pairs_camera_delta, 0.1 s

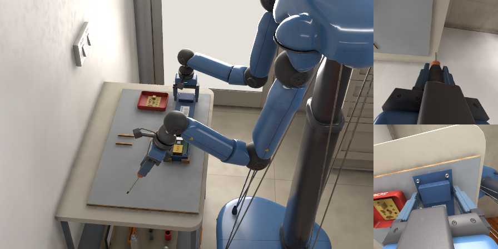R -3 -122 2275, 0 74 67, 99 7 -8, 86. L -142 146 1658, -48 68 56, -12 58 -81, 33. Base. Camera 1468, 0 -74 -67

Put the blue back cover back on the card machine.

R: position x=+0 y=-1 z=+0 grip=-40 | L: grip=-33 | base forward=+0 left=+0 turn_left=+0.0
